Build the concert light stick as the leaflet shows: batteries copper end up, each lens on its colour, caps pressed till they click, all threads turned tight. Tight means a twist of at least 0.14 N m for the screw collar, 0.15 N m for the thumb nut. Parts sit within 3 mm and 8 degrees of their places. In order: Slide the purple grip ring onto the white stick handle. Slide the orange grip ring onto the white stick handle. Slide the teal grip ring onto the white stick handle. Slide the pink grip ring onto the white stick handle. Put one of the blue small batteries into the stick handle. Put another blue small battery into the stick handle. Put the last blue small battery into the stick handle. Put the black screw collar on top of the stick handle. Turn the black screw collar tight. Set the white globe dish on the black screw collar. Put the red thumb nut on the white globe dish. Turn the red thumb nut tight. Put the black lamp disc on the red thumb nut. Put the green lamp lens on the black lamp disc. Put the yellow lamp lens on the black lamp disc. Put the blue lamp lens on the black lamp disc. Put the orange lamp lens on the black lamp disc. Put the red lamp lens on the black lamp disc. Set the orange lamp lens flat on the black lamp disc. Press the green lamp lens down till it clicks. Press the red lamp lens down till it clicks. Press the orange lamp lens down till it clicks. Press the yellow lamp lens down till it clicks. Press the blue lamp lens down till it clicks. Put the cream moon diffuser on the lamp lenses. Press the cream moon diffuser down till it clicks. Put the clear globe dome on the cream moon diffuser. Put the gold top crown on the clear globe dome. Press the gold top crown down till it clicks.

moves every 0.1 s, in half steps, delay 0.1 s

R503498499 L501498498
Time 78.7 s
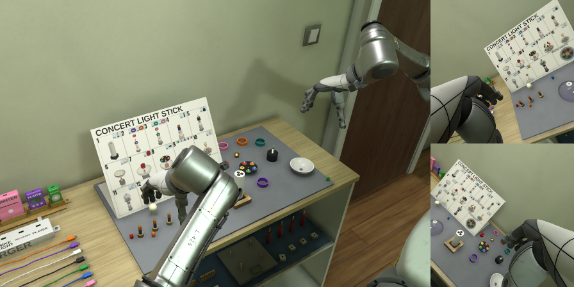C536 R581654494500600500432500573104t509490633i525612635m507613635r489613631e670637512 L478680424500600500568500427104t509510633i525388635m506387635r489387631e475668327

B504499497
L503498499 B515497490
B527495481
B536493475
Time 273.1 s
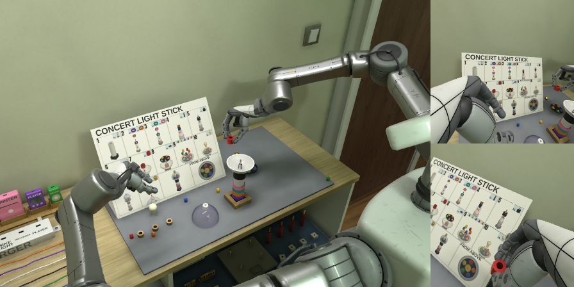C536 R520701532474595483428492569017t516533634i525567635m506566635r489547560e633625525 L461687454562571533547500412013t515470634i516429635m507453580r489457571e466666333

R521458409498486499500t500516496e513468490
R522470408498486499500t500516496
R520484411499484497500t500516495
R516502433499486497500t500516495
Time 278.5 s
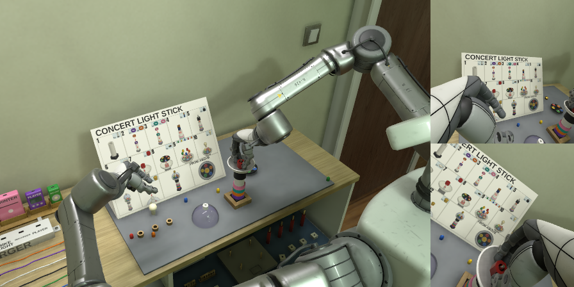C536 R526703502496600505458494590018t515532634i526565635m507568635r489544571e609609509 L461687454562571533547500412013t515470634i516429635m507453580r489457571e466666333

R503498499503608499500t502520494i498491497r500500497
R502498501501608498500t501519494i498490497m500490496r500500497
R502498501501608498500t501518494r500500497
R502498501501610498500t501518494r500500497e434554465
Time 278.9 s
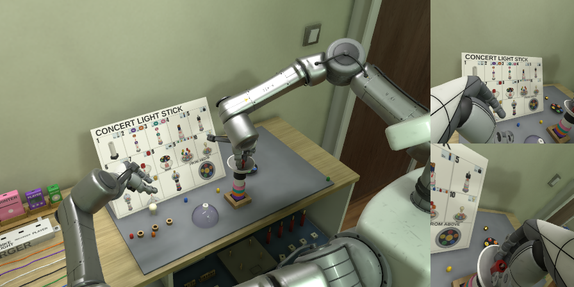C536 R526703502502600506536494593016t516534634i525564635m507568635r489544567e590615500 L461687454562571533547500412013t515470634i516429635m507453580r489457571e466666333

R503500499500608500500t501519494r500501497e440544461
R500498500500608500500t501519494r500501497e449546465
R502498501500608500500t501519494r500501497
R503498503499606502500t501519494
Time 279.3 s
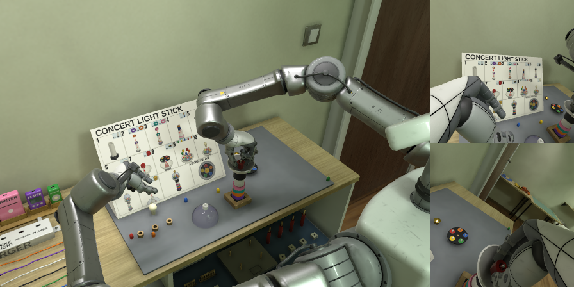C536 R525703502506600503593493537016t516533634i526564635m507568635r489545563e579624493 L461687454562571533547500412013t515470634i516429635m507453580r489457571e466666333

R505500504499606502500t501519494r500501498e487568512
R506500502500606500500t501519494e499554514
R504498500500606500500t501519494r500501499
R506498500499606502500t501519494
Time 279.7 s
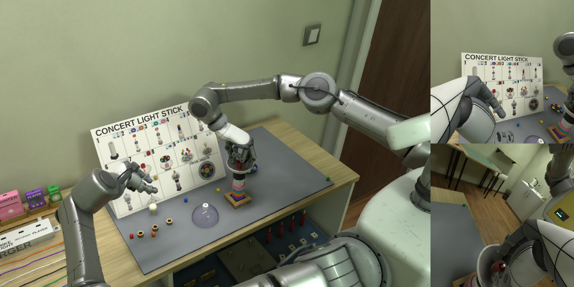C536 R525703502507600498591493458016t516533634i526564635m507568635r489546560e577636495 L461687454562571533547500412013t515470634i516429635m507453580r489457571e466666333

R507500503499606504500t501519494
R509500504497608503500t501519494e580498571
R508500501497608501500t501519494
R506498500499608502500t501519494i498491497
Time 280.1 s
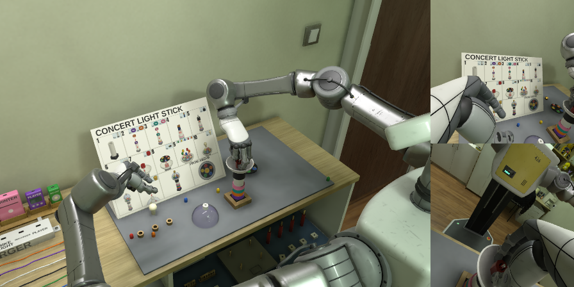C536 R525703502503600494533493406016t516533634i526564635m507568635r489546560e590639509 L461687454562571533547500412013t515470634i516429635m507453580r489457571e466666333

R505498498499608504500t501519494
R507498499499608504500t500519494
R507498499500606504500t500519494i499491497e606458532
R505498498500600504500t500519494
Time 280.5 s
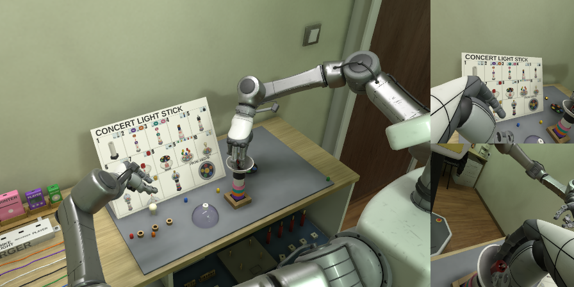C536 R526704502498600494454494411016t516533634i525564635m507568635r489546560e614632521 L461687454562571533547500412013t515470634i516429635m507453580r489457571e466666333

R506498496500562504500t500519494
R505498498500522504500t500519494
Rt500516495i498493497m499491496
Rt499513496i499494498m500493497
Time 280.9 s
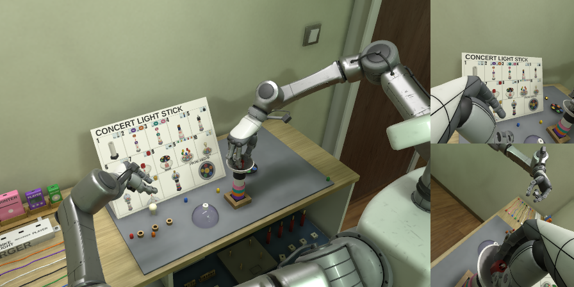C536 R526704502495600495425493435016t516533634i526564635m507568635r489546560e626625523 L461687454562571533547500412013t515470634i516429635m507453580r489457571e466666333

Rt499513496
Rt499513496
R503498497t499513496
R503498497500500500500t499513496i498494498
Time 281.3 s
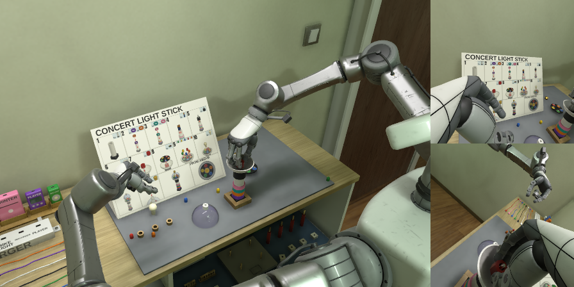C536 R526704502494600495425493434017t516533634i526564635m507568635r489546560e626625523 L461687454562571533547500412013t515470634i516429635m507453580r489457571e466666333

Rt499513496
Rt499513496
Rt499513496
Rt499513496
Rt500507498i500497499m500496498
R504496500500498500500t500500501i501500500m500499500
R504496500500496500500t500499500i500501500m500501500
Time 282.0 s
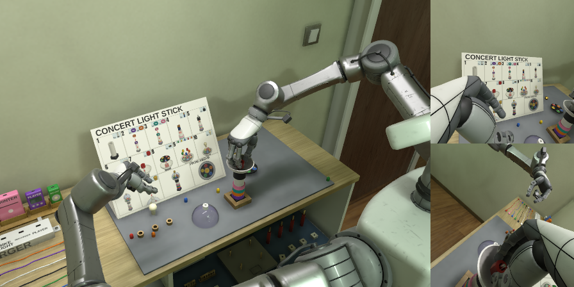C536 R526704502495600495425493434017t516533634i526565635m507568635r489546560e626625523 L461687454562571533547500412013t515470634i516429635m507453580r489457571e466666333

hold
R503498499500496500500t500500499i499501500m500501500
Rt500499500i500501500m500501500
R503498499500472500500t499497500i500504500m500504500
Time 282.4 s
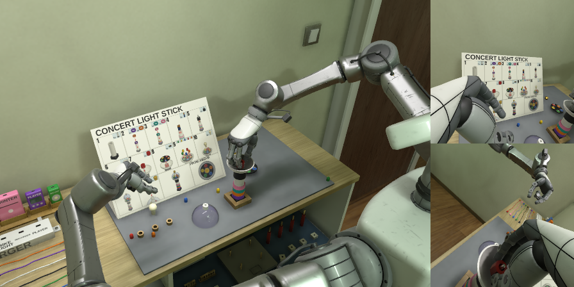C536 R526703502495600495427493432021t515531634i526566635m507570635r489546560e626625523 L461687454562571533547500412013t515470634i516429635m507453580r489457571e466666333

R502498501502426501500
R499500502500396500500t500499500m500502500r500500501
R497500501500386500500i500503500r500498505
R498498499500384500500r500497507
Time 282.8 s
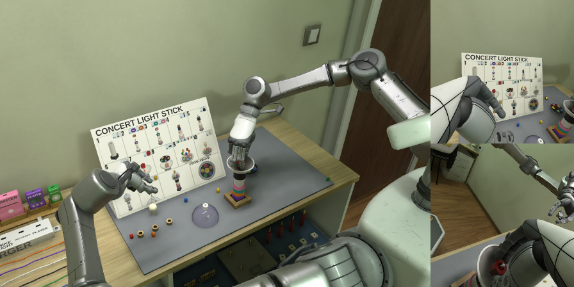C536 R526703502497600494465493407027t515528634i526570635m507573635r489546560e615632522 L461687454562571533547500412013t515470634i516429635m507453580r489457571e466666333

R501498496501382498500r500498506
R501498496503384497500i500501500m499500500r500499505
R500498496503384497500r500500504
R500496494503384499500
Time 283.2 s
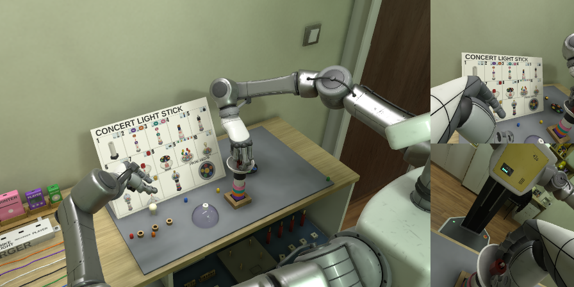C536 R526703502502600493549493413028t515529634i526572635m507573635r489543568e590640509 L461687454562571533547500412013t515470634i516429635m507453580r489457571e466665333

R502496494503384499500e429472424
R504496495503384497500r500500501
R504496495503384497500
R503496497503384499500
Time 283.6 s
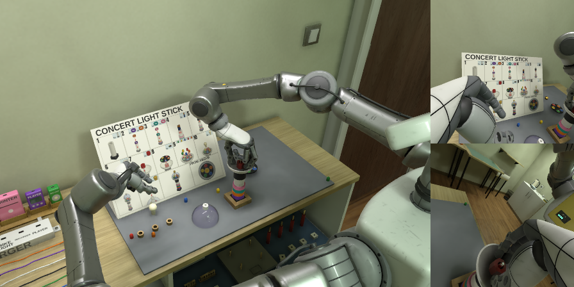C536 R525703502506600497598494481028t515529634i526573635m506573635r489544571e577634494 L461687454562571533547500412013t515470634i516429635m507453580r489457571e466666333

R504498500502384501500
R505496498502384501500
R505496498502382501500e533422492
R505496498502384501500
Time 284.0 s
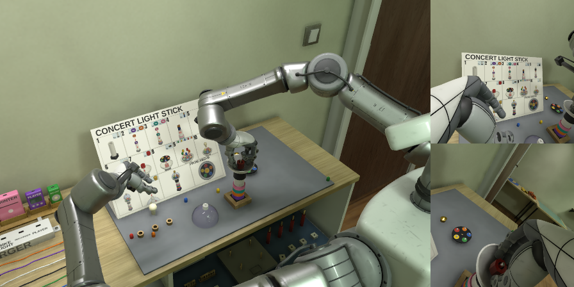C536 R525703502506600503578494562028t515529634i526573635m506573635r489543571e580618490 L461687454562571533547500412013t515470634i516429635m507453580r489457571e466666333

R505496498502386501500
R505496498500386500500
R507498499499386502500
R506498500499384502500e588474550
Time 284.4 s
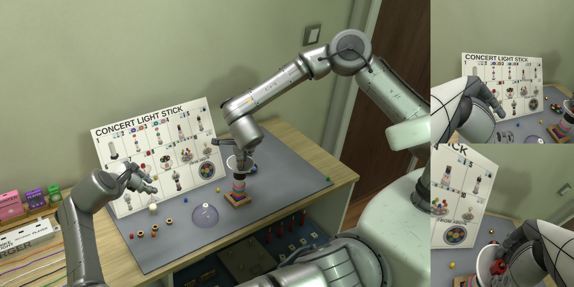C536 R526703501501600507502493600028t515529634i526573635m506573635r489543571e592604494 L461687454562571533547500412013t515470634i516429635m507453580r489457571e466666333

R506498500499386502500
R506498500499392502500
R506498502499402502500e582514552
R506498502497414501500e556506531
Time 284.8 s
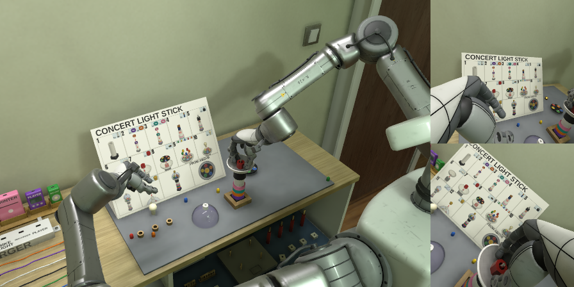C536 R526703501496600505426493567028t515529634i526573635m506573635r489543571e612601506 L461687454562571533547500412013t515470634i516429635m507453580r489457571e466666333

R503498503497446501500
R501496503499482504500
hold
hold
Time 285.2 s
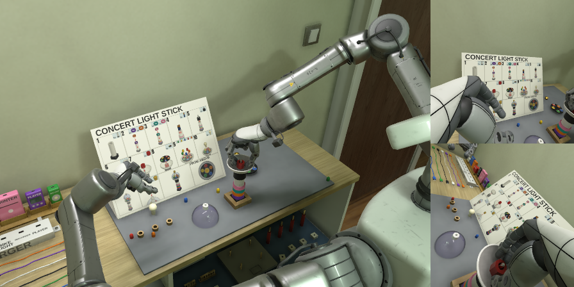C536 R526703501494600503405493530028t515529634i526573635m506573635r489543571e620601510 L461687454562571533547500412013t515470634i516429635m507453580r489457571e466666333

hold
hold
hold
R501500503
